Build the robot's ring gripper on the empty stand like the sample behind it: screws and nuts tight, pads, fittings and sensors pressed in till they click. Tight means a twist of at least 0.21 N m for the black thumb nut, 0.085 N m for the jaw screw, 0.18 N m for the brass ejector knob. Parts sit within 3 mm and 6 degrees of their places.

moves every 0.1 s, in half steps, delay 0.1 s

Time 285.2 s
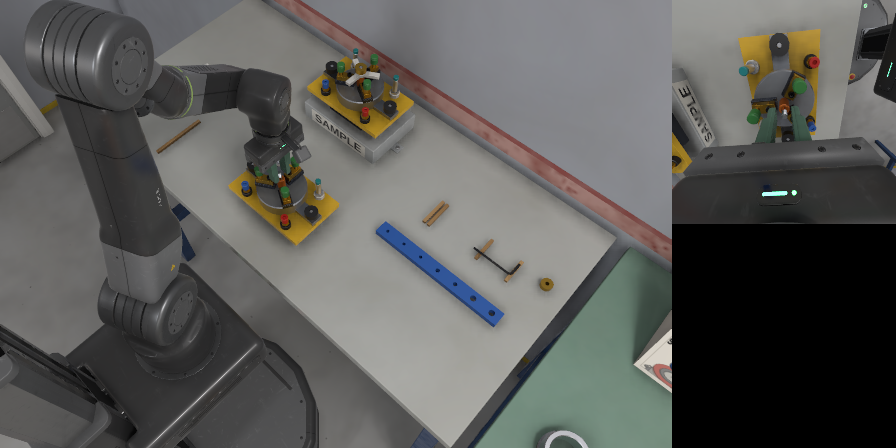C561 R468735413500600500431500428021e432608363

R462466586500480500500
R453494609500476500504
R449512614500476500500
R448522613500476500500
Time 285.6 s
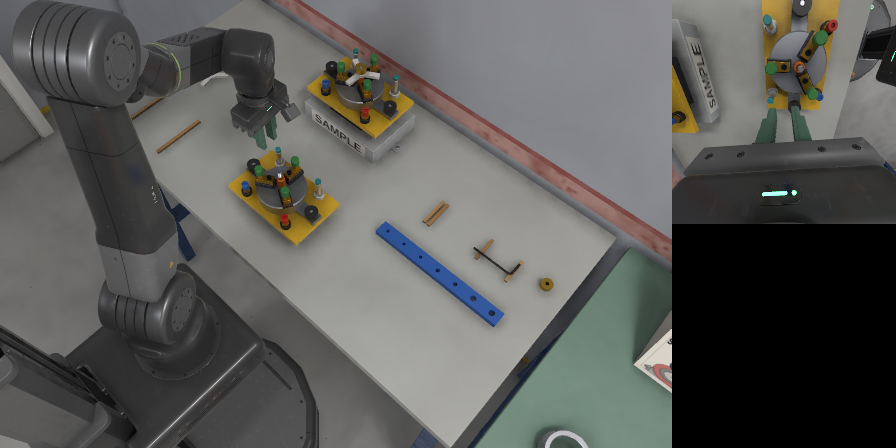C561 R461728430500600500441500420021e429609367

R450528612500474500500
R451532610500474500500
R452536608502476501500
R452538608502476501500
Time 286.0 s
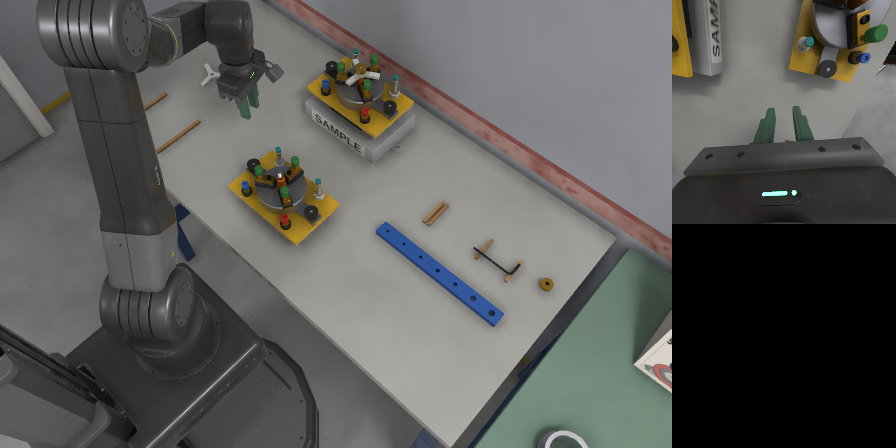C561 R450733454501600499456499410025e426617386

R452538608502476501500
R453538609502476501500
R453540609502476501500
R452542606502476501500
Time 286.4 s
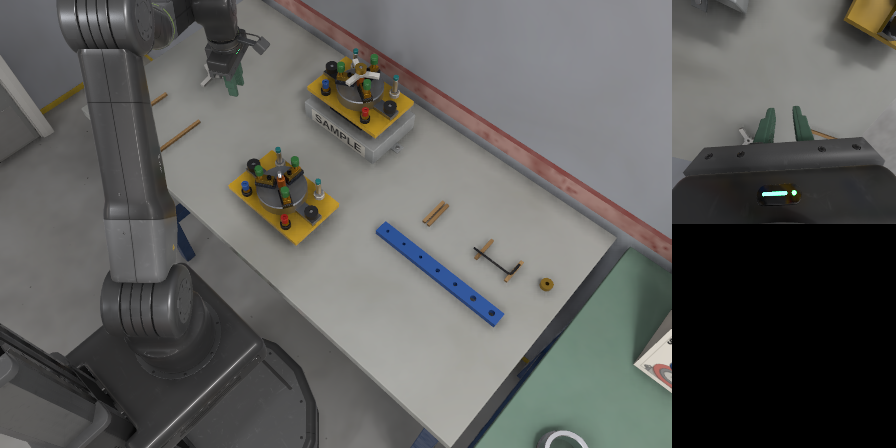C561 R440741478501600499473500404025e422629404

R452542606502476501500
R457540599502478501500
R461540588500480500500
R471534566500486500500
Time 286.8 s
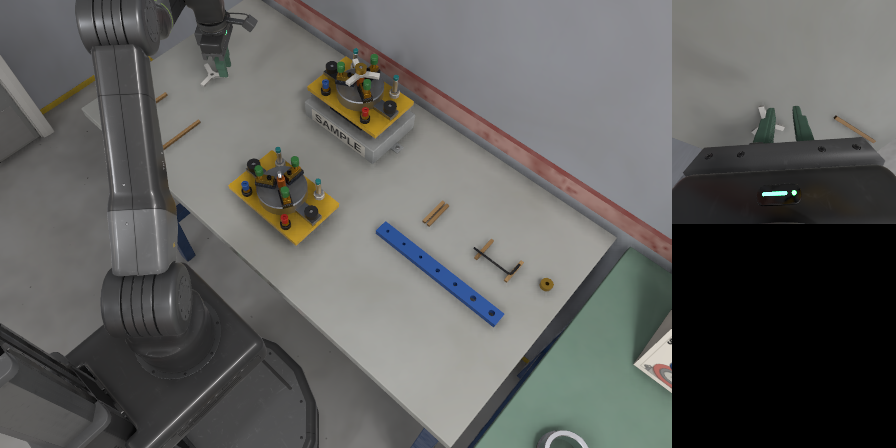C561 R430750501500600499490499400025e417647420

R484528539502492501500
R492516516502496501500
R496504505502498501500
hold
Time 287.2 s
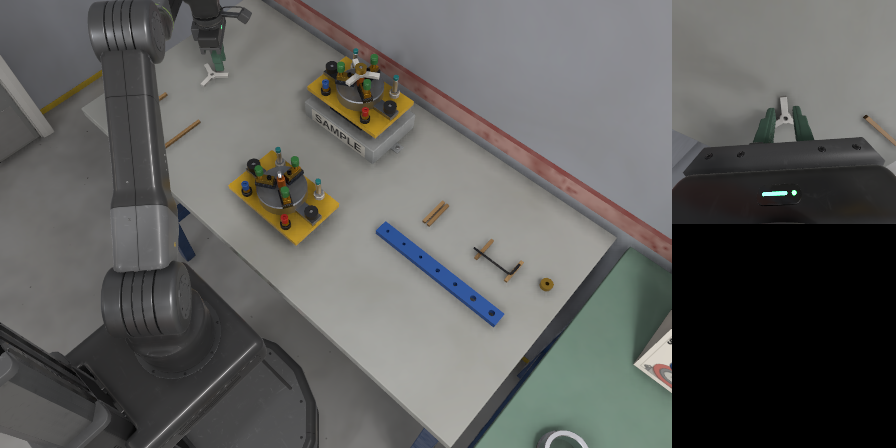C561 R425756511500600499498499400025e414658428

R501498498
hold
hold
hold
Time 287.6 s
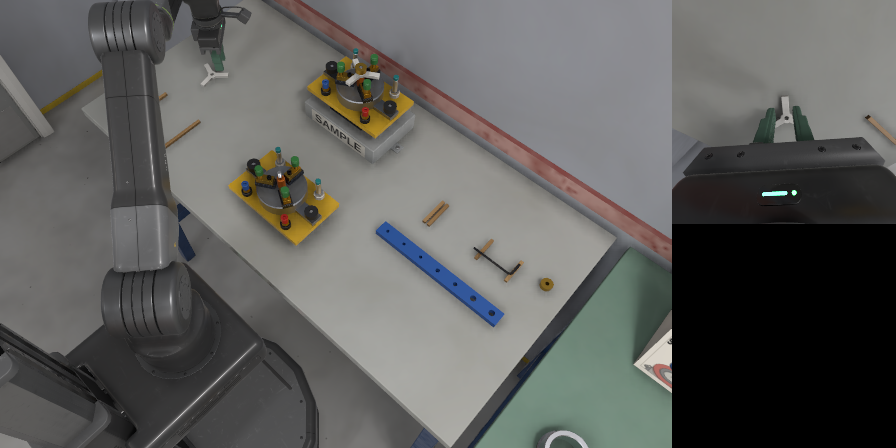C561 R425757511500600500498500400025e414658428

R501496496
hold
R500496496
hold
hold
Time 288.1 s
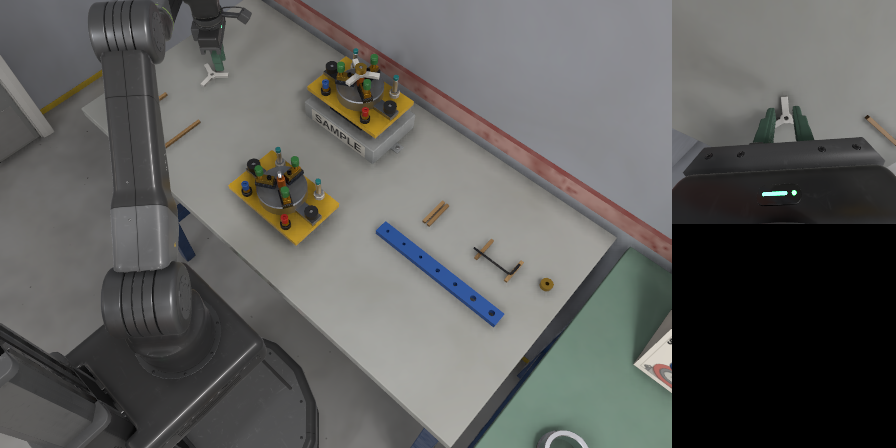C561 R425756511500600500498500400025e415658428

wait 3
R501508496
R501518496
R502532494
R500540496502500501500
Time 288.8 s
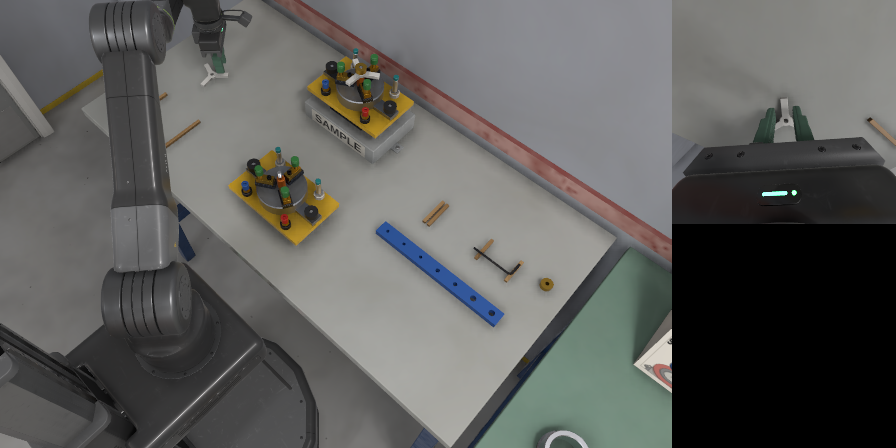C561 R425759511500600500498500400025e415659428

R500534496
R501520498
R501508498
hold
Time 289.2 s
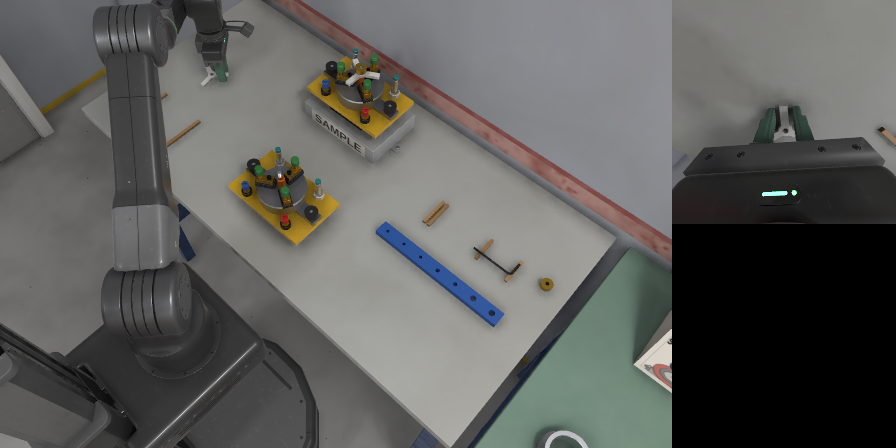C561 R426766511500600500498500400025e415662430

hold
R499498497500500500476
hold
hold
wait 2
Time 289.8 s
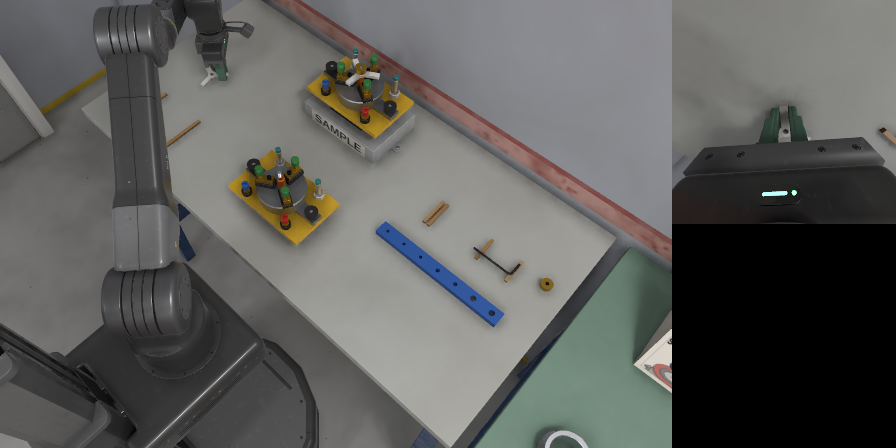C561 R425766511500600500498500400011e414662430

hold
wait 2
R502482494
R507466486500502500500
R520448458500504500500
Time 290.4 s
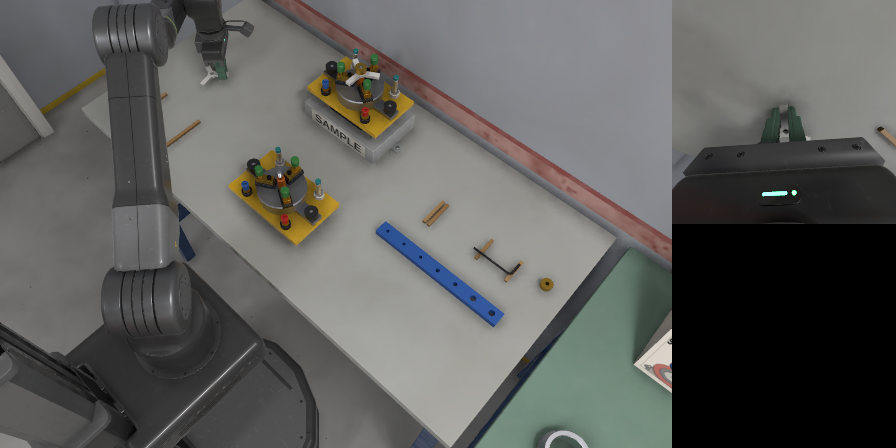C561 R426764510500600500498500400011e415661430

R532440431500504500500
R544438410500506500500
R550446399500506500500
R551452395500506500500
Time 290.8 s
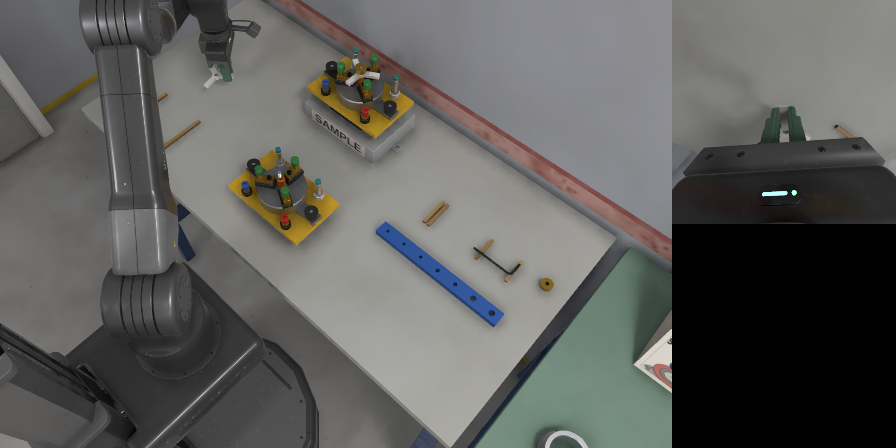C561 R433752495500600501494501400011e418646420

R552456393498506499500
R550458393498508499500
R551460391498508499500
R553462392498506499500
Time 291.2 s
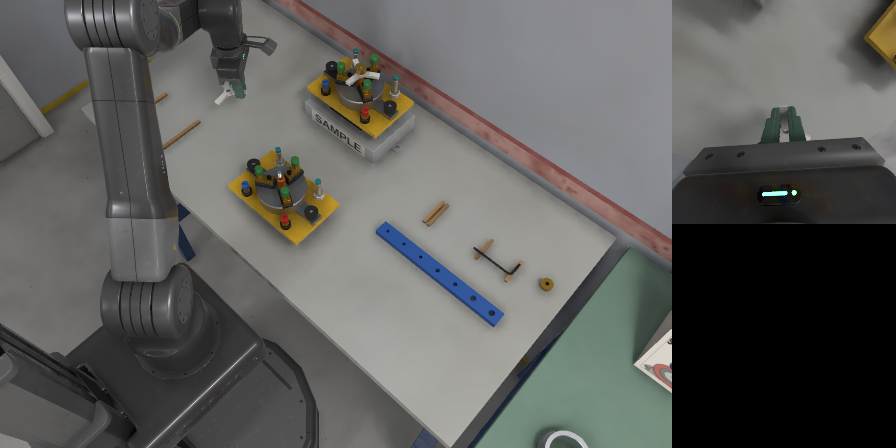C561 R444743472500600501489501401011e424629404

R553464392500506500500
R554466390500506500500
R554468390498508499500
R554468390498508499500
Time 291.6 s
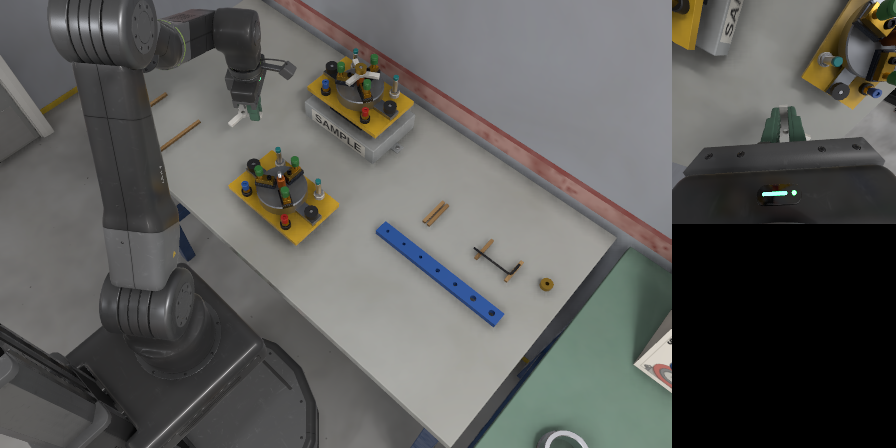C561 R455736449500600501484501401011e428618386

R554470390498506499500
R554472390498506499500
R553478392498508499500
R549486401500506500500
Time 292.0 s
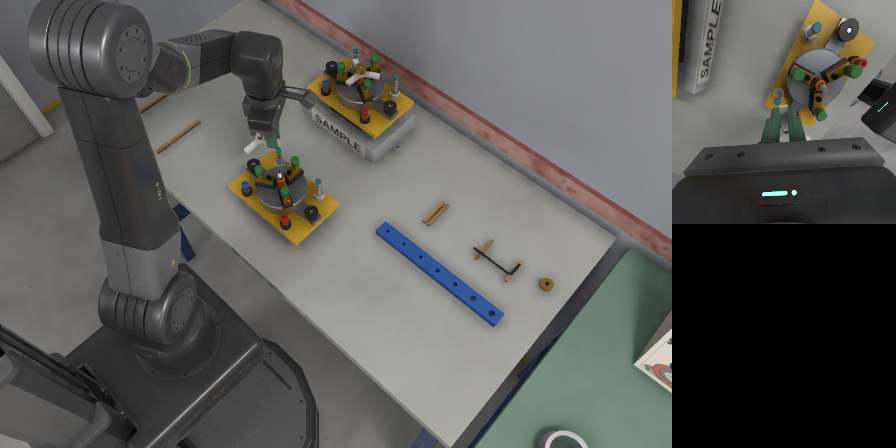C561 R467730426500600501479500402011e431610369

R541496417500506500500
R529506445
R516512469
R506510489
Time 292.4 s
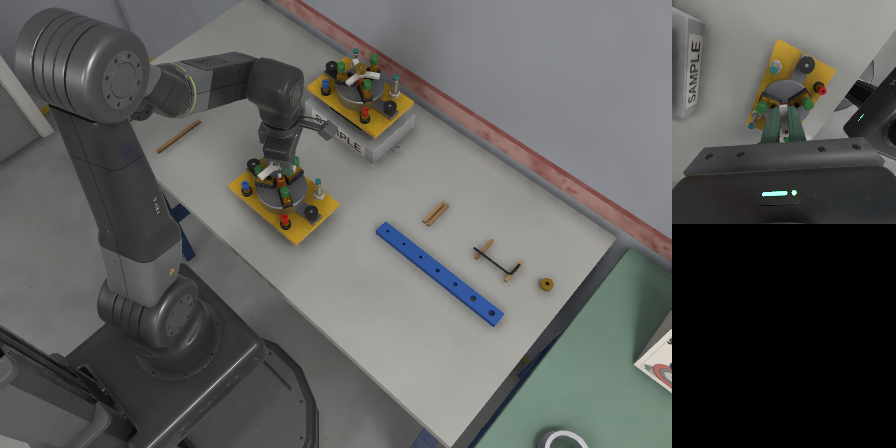C561 R474730410500600501475501403011e432607359

hold
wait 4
R500500500
hold
R500500500
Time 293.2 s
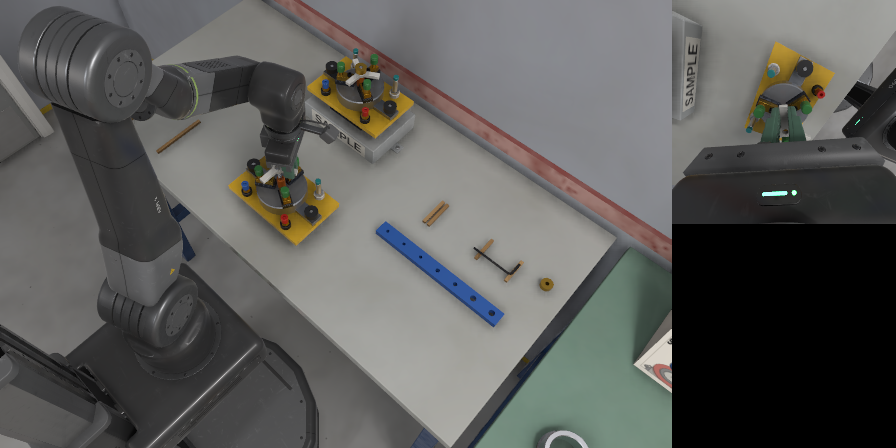C561 R475731410500600500476500403011e433608359

hold
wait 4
R502508501
R504518501
R503524499
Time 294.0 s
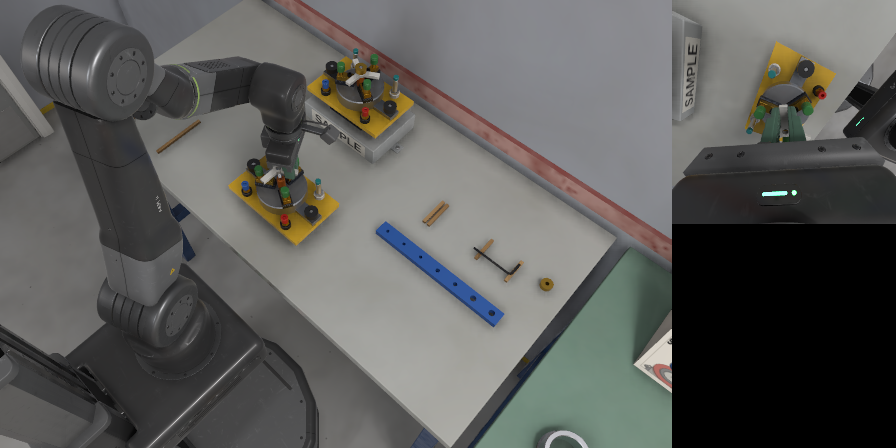C561 R475733410500600500476500403011e433608360

R501526498
R501526498
R500526500
R498516499
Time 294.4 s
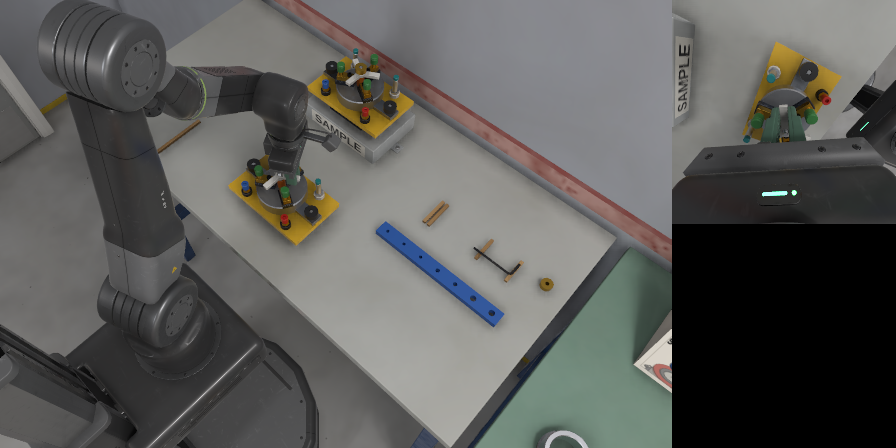C561 R475738410500600500475500403011e435609364

hold
hold
R501500498498500499510
R501500498498500499507
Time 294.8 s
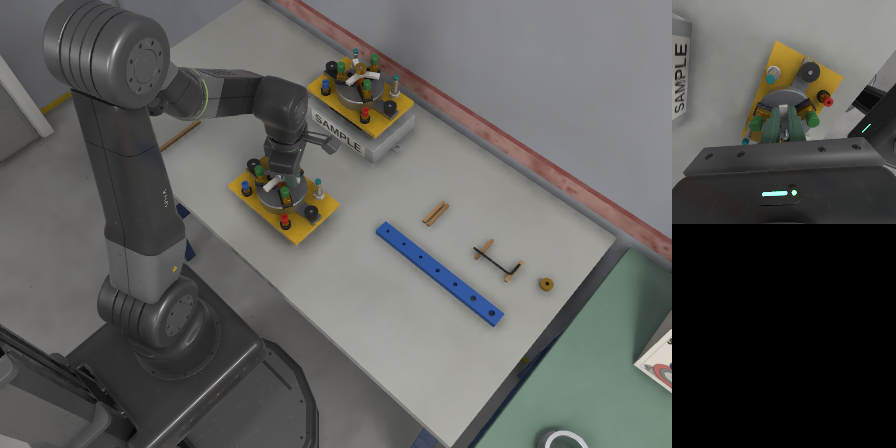C561 R475740410500600500475500403011e436610366

hold
hold
hold
R501488498
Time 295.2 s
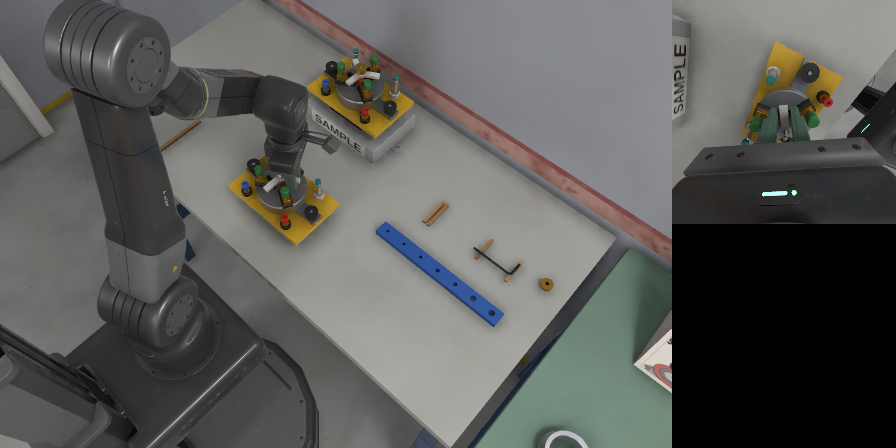C561 R475740410500600500475500403018e436610366

R503474497500498500500
R530468488502488501500
R563470474500478500500
R592482464500470500500
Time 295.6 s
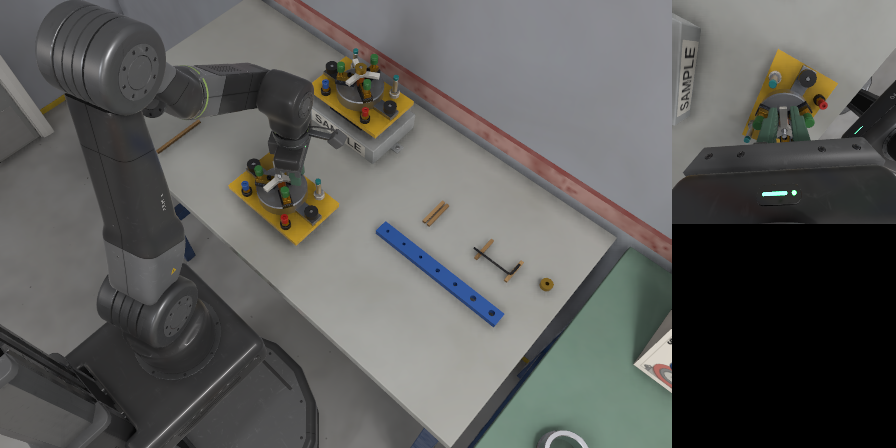C561 R480735409500600500481500402018e436609363

R607494459500464500520
R612504456500460500500
R612510456499460497500
R613514454499460497500
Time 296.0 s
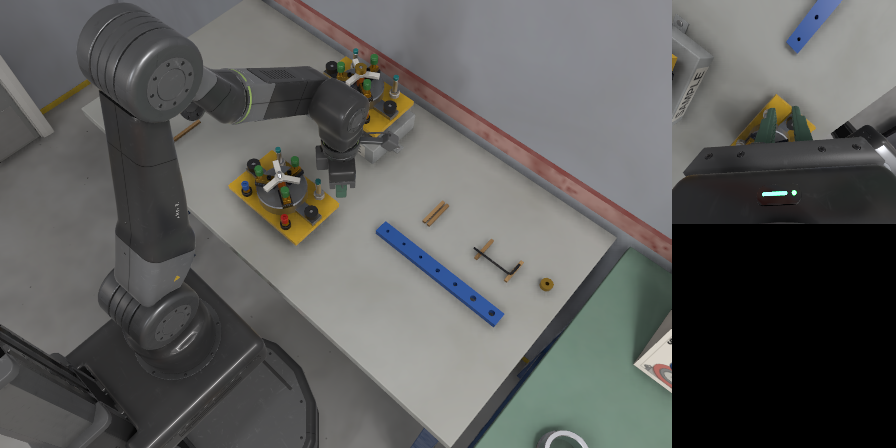C561 R503734400499600500508501400033e445611363

R613516454499460497500
R613516454500460500500
R612518456500460500500
R610520455499460497500
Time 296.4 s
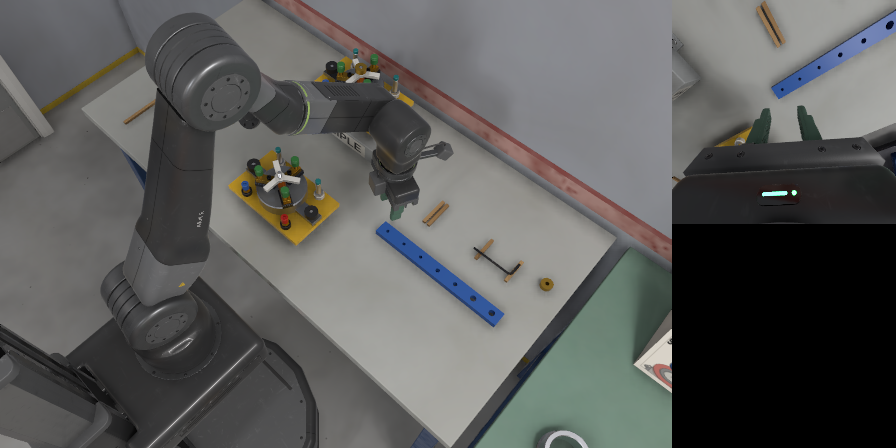C561 R527737390499600500537501407038e461616364

R610520455499460497500
R610520457501460498500
R610522457501462498500
R610522457499462497500
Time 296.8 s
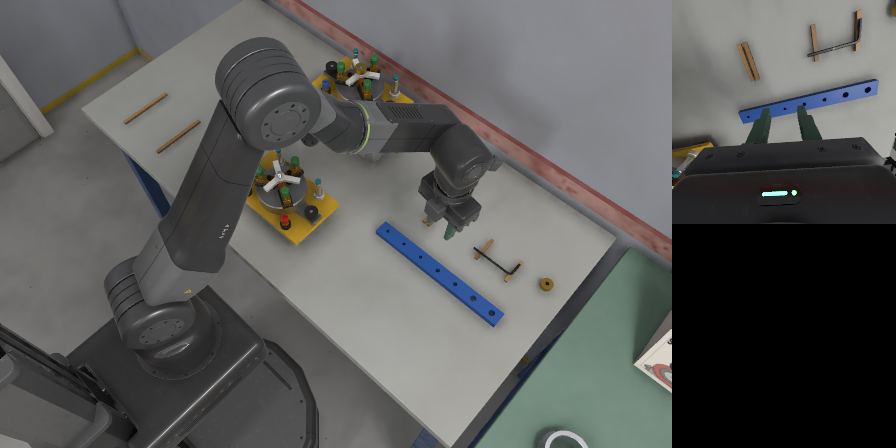C561 R551742381499600501563501422038e478625364

R610520457499460497500
R610522457501460498500
R608522457500462500500
R608524457498462499500
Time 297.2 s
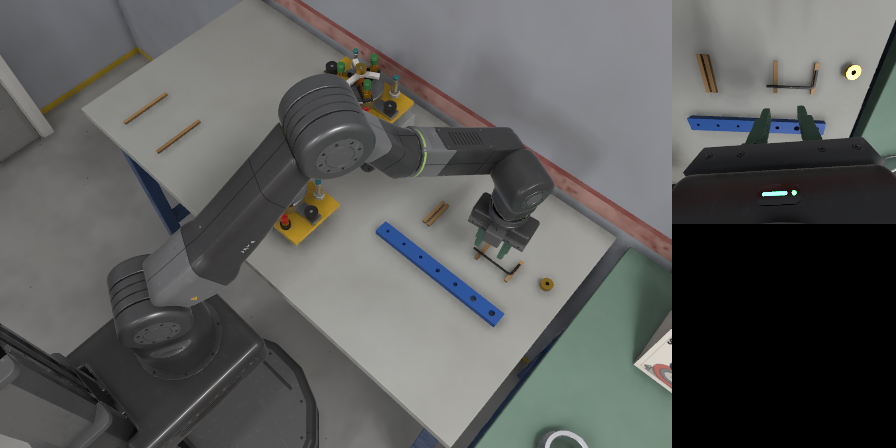C561 R575747372500600500582501443038e494638361

R608524457499462497500
R597526461501466498500
R582524468501470498500
R557520478501478498500
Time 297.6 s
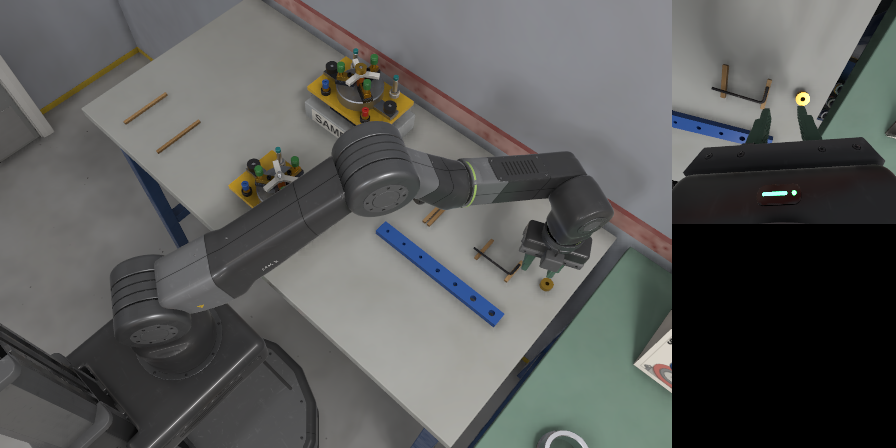C561 R597753363499600500594501467038e510656358

R533516487501488498500
R513508494499494497500
hold
R497498501
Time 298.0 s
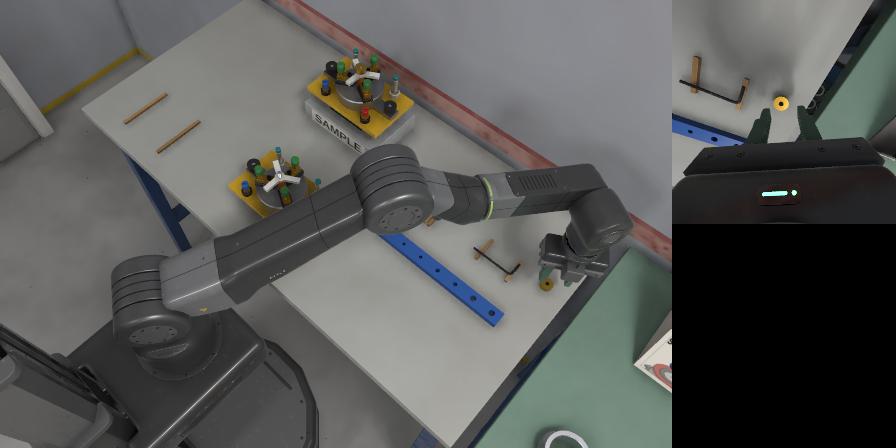C561 R604756360500600500597500476038e516666357

hold
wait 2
R497496501
hold
R496496500
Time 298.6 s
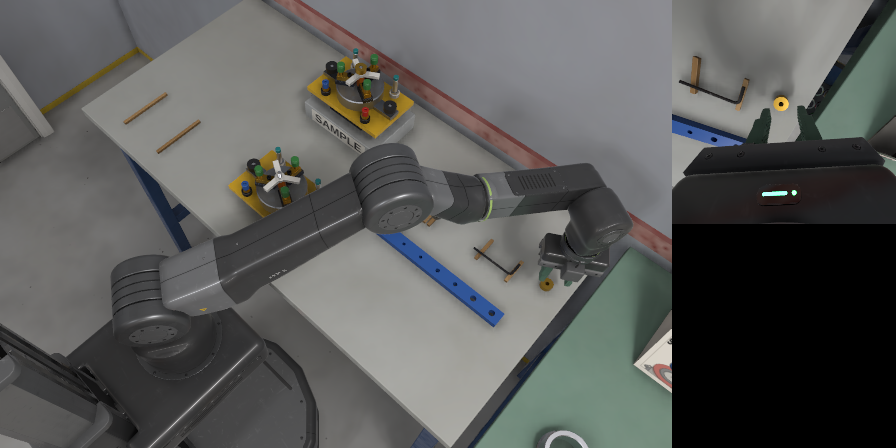C561 R604756360500600500597500476038e516666357

R496496500
hold
hold
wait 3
R495508502502500501500
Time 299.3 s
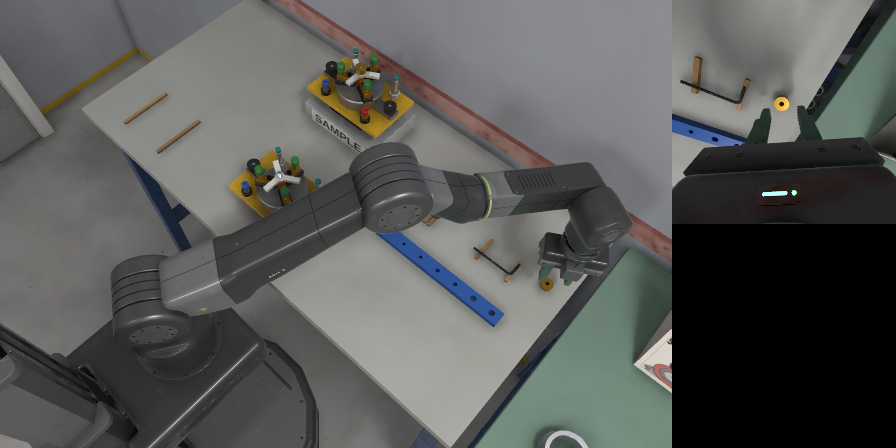C561 R604755360500600500597500476038e516666357

R492520504
R493534502
R495542502
R496536500
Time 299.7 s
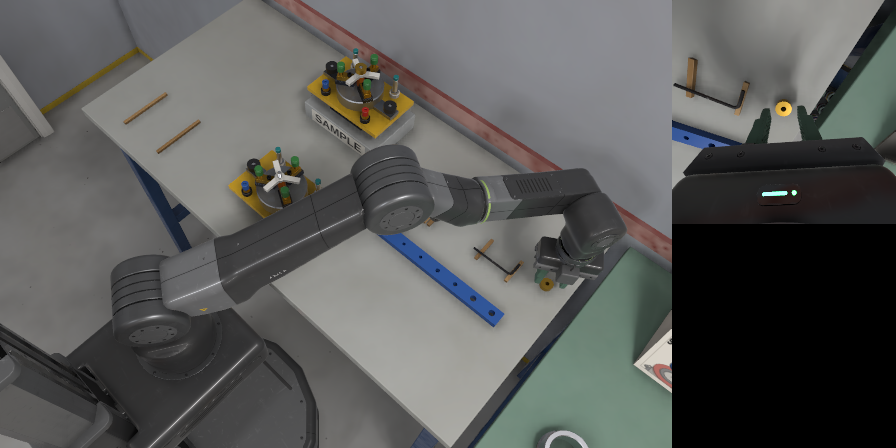C561 R603761361500600500597500476038e517667357

R496524500
hold
hold
hold
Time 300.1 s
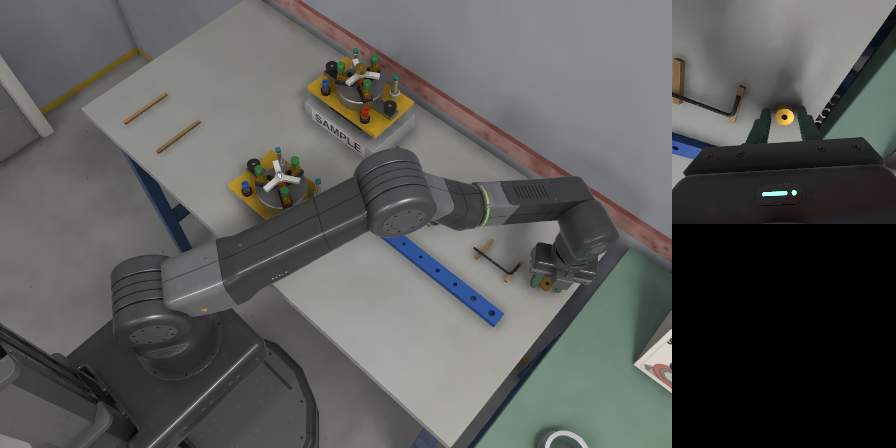C561 R603766361500600500597500476038e518670357

R498498499500500500462
hold
hold
hold
hold
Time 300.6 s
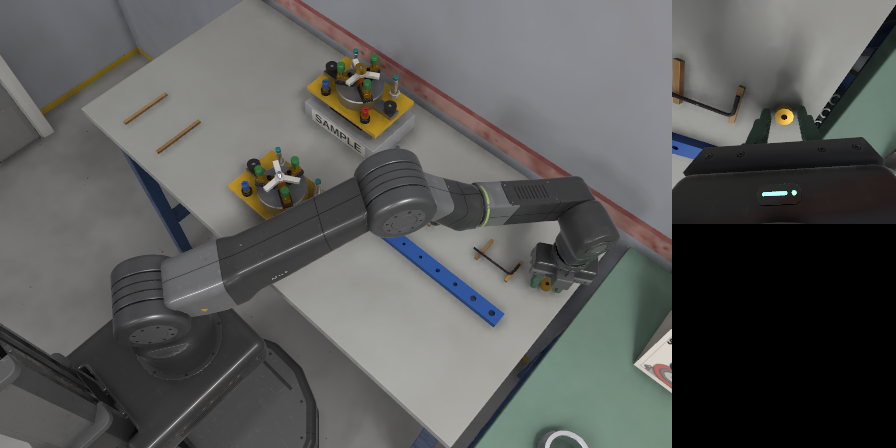C561 R603766361500600500597501476038e518670357

hold
hold
hold
R495480502
R488462504500496500500
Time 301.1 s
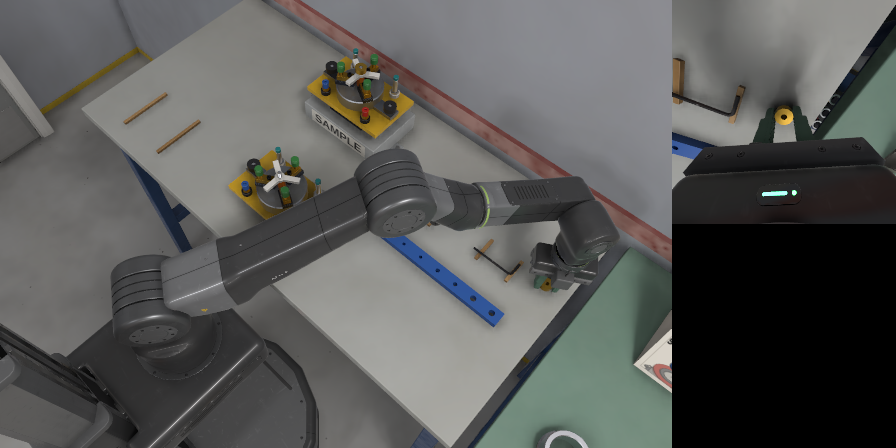C561 R603766361500600500597501476025e518670357

R461442513500488500500
R431434526500478500500
R406432536500470500500
R392444539500466500500
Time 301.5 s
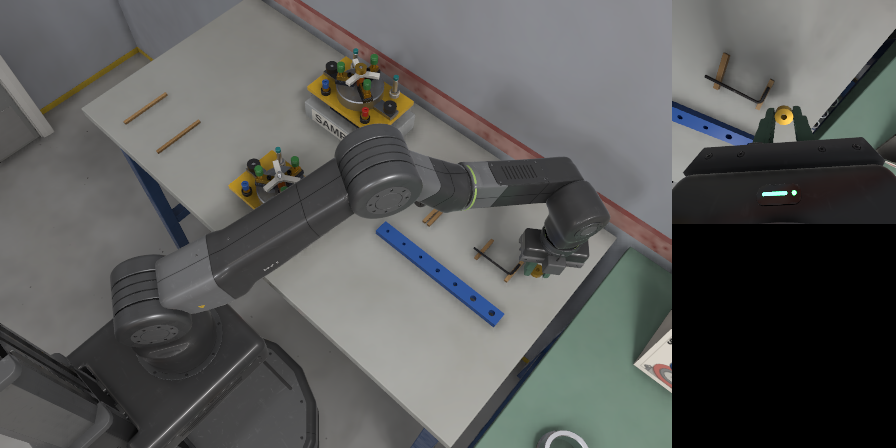C561 R593754365500600501599500487025e511658358

R387456541500464500500
R383462544499462502500
R382466544499460502500
R382470544500460500500
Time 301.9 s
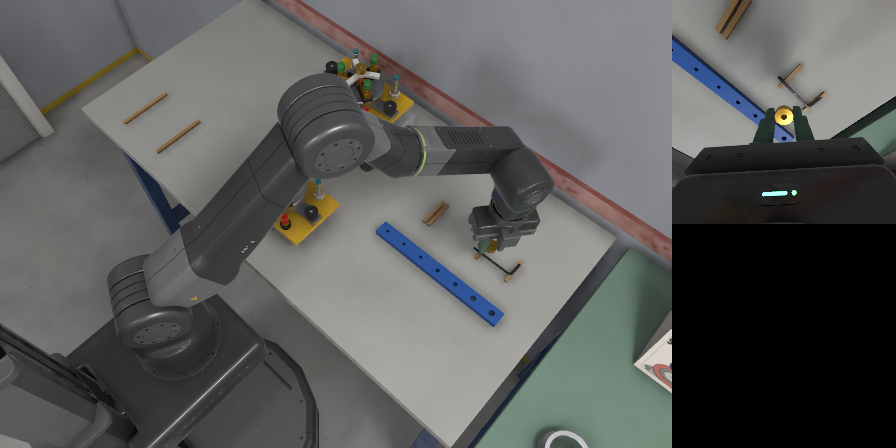C561 R569745374500600500599500515025e494637361

R382472544500462500500
R381474545499462502500
R381476545499460502500
R379480545500460500500
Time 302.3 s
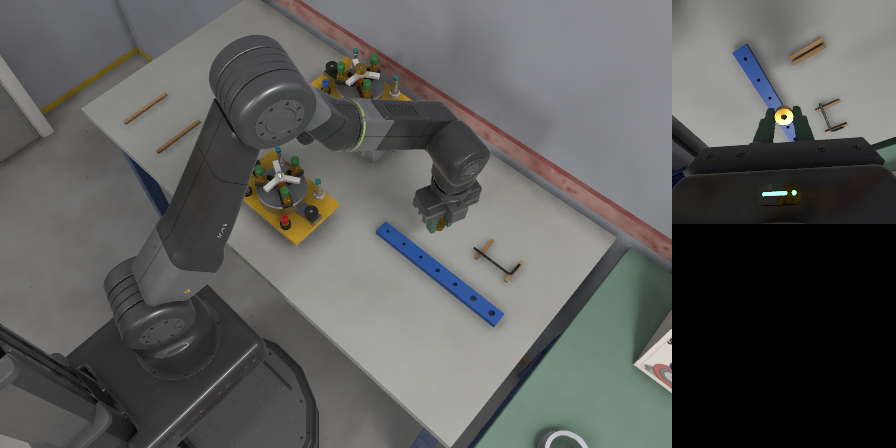C561 R544739384500600500590500543025e476624364

R379480545500460500500
R382480544501460503500
R382480544501462503500
R381482545500462500500
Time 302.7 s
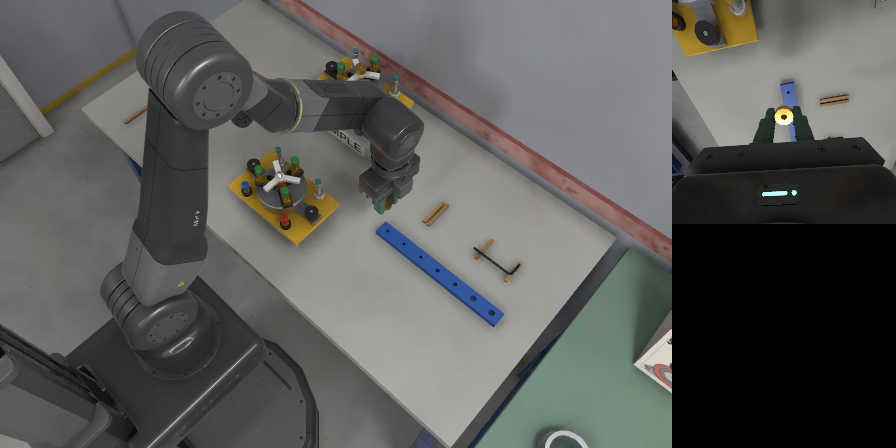C561 R519735393500600500574500568025e459615364

R381482545500460500500
R381482545499460502500
R382484544501460503500
R382486544501462503500
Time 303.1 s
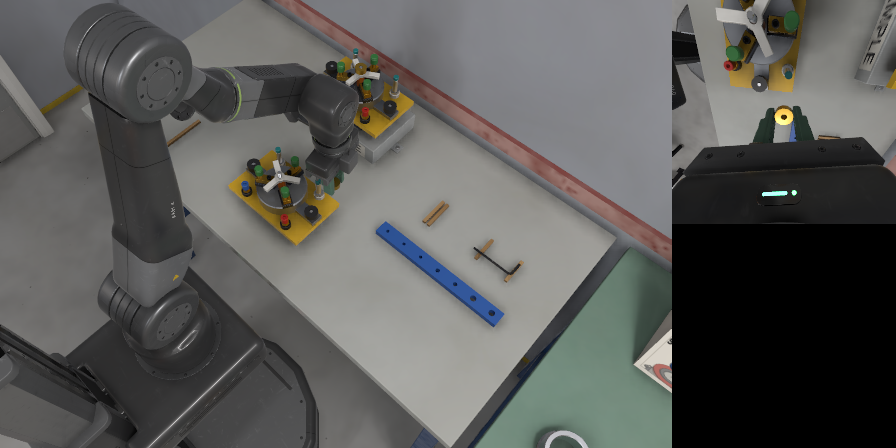C561 R493732403501600499551500586025e442610362

R393490541501466503500
R408494536500470500500
R435500525500478500500
R462504516501486503500
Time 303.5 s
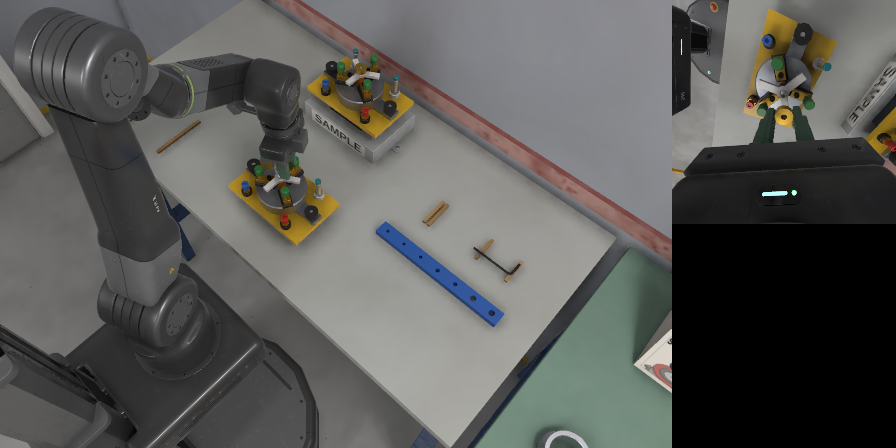C561 R471730411501600499528500596025e432607359

R485504507
R497502503
hold
hold
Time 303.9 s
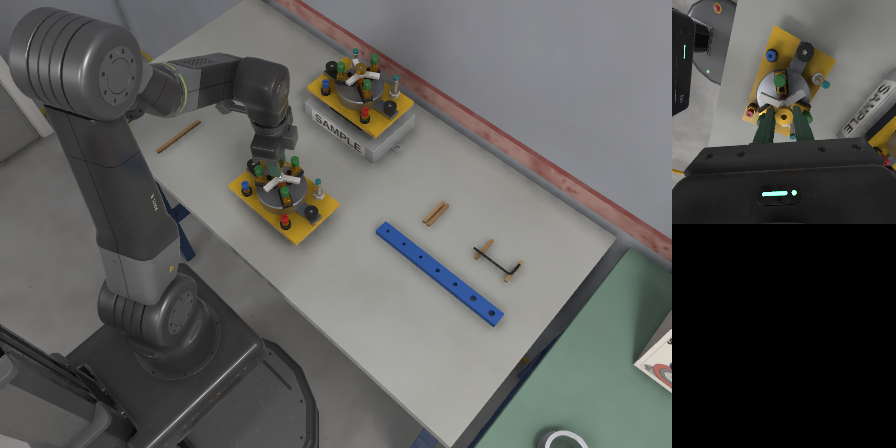C561 R468731413500600500524500597025e430607359

hold
hold
R501500498
R501500496
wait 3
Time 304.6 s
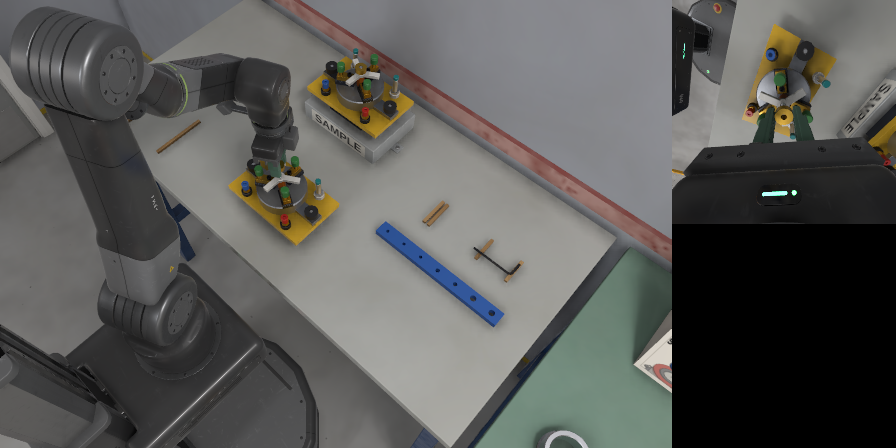C561 R469731413500600500525500597025e430607359

R500500500
hold
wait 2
R499504497
R500512496
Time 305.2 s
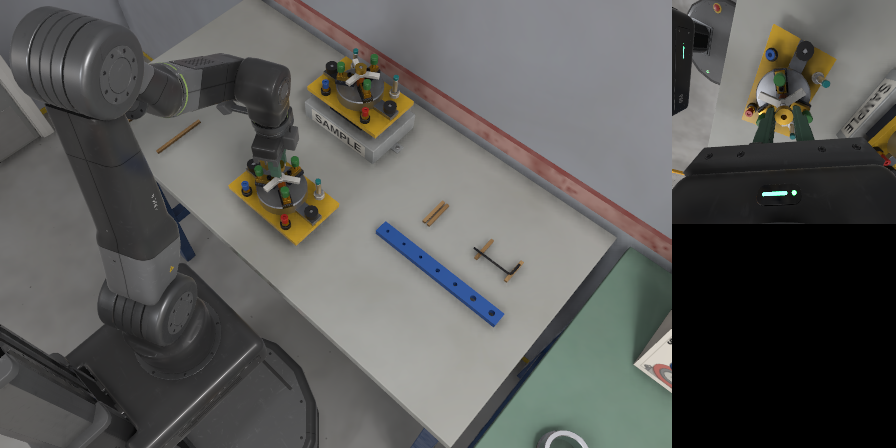C561 R469731413500600500525500597025e431607359

R500516496
R501516498
R500516500
R501516498
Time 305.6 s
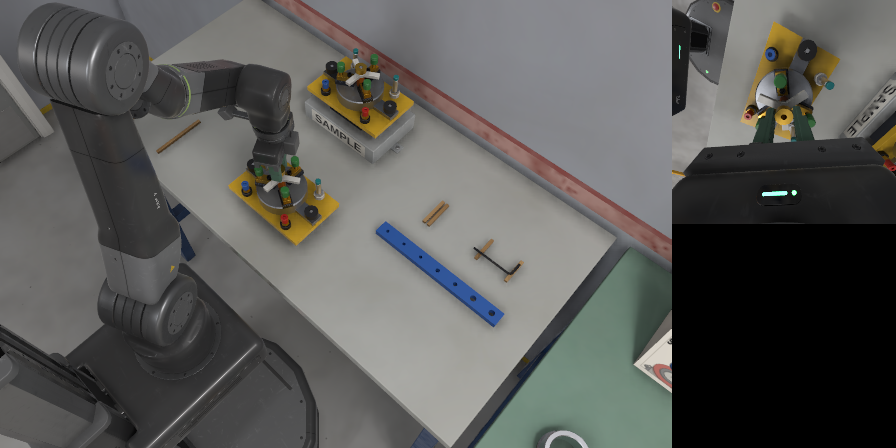C561 R469735412500600500525500597025e431608362

hold
R501502498501500498500
hold
hold
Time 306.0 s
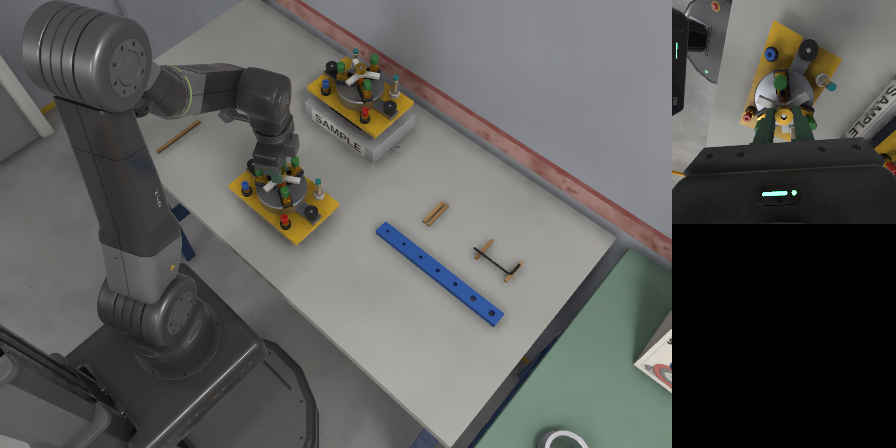C561 R469736412500600500525500597025e432608363

R500502500500546500500
R500502500500594500500
R500502500500612500500
R500502500500614500500
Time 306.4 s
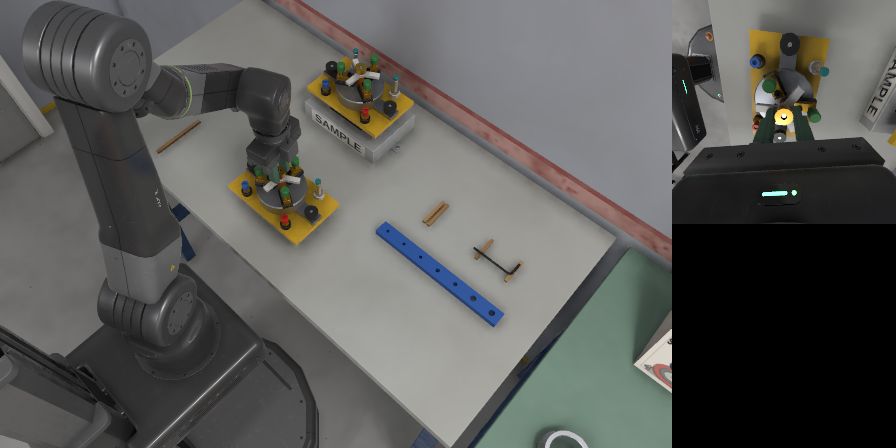C561 R469736412500600500563500578025e432608363

R500502500500614500500
R500502500500614500500
R500502500500616500500
R500502500500616500500
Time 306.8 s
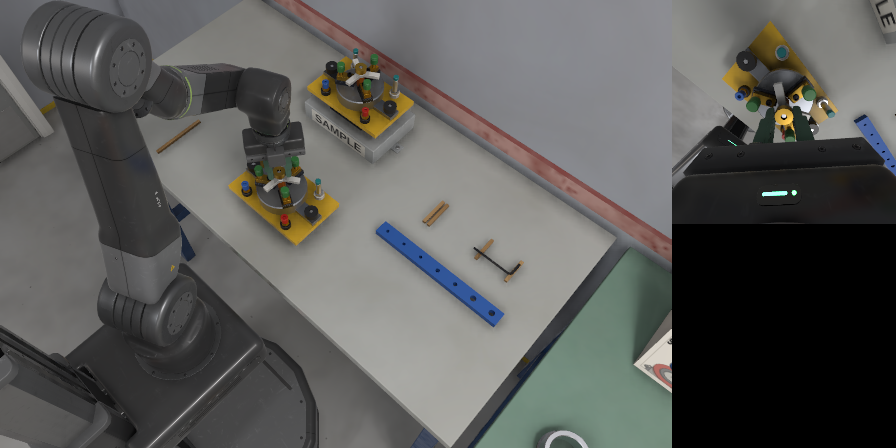C561 R468736412500600500600500505025e432608363

R502502501501614498500
R502502501501614498500
R502502501500614500500
R502502501502614501500
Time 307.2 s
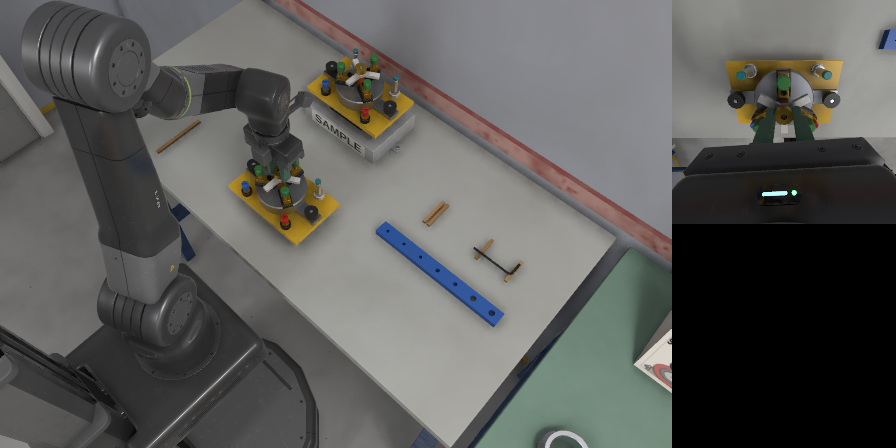C561 R468736412500600500570500429025e432608363

R502502501501614498500
R502502501501616498500
R503500499503616499500
R503500499503614499500
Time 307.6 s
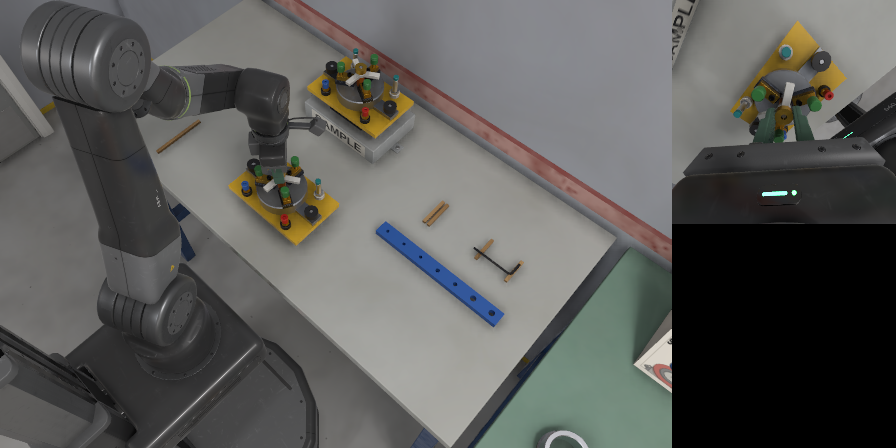C561 R468736412501600500494500400025e432608363

R503500499500614500500
R503500499500614500500
R503500499501614498500
R503500499501614498500
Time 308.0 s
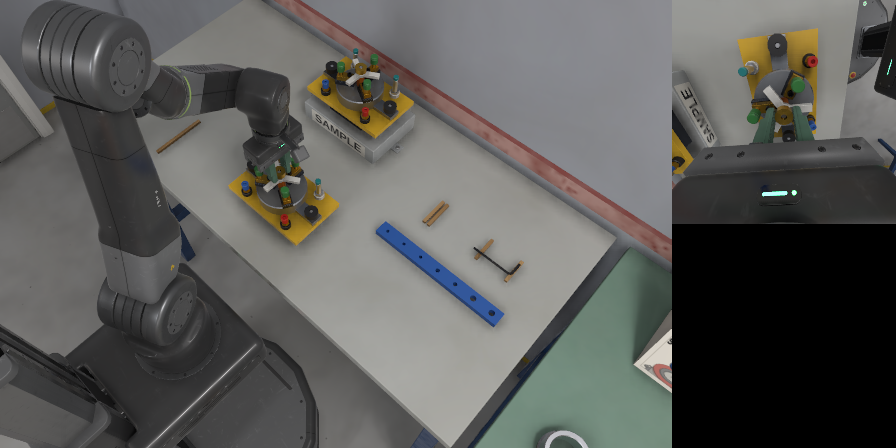C561 R468736412500600500422500438025e432608363

R503500499501616498500
R501500498501608498500
R501500498501568498500
hold
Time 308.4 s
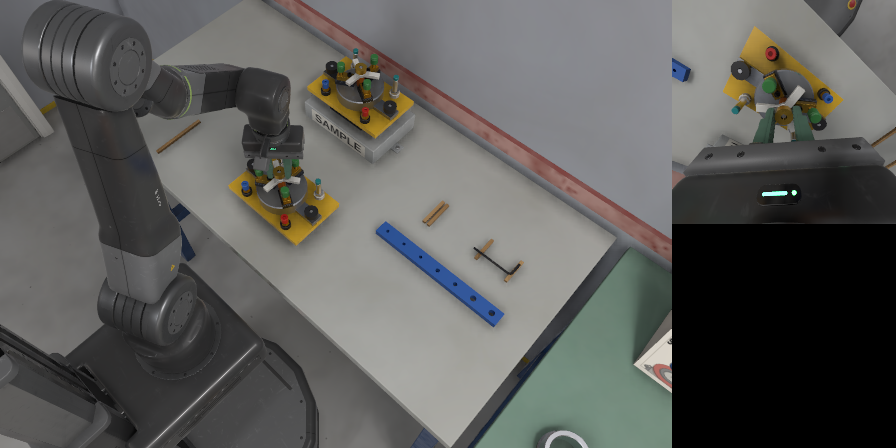C561 R468736412500600499401500512025e432609363

R501500498501504498500
hold
R501500498501500498510
hold
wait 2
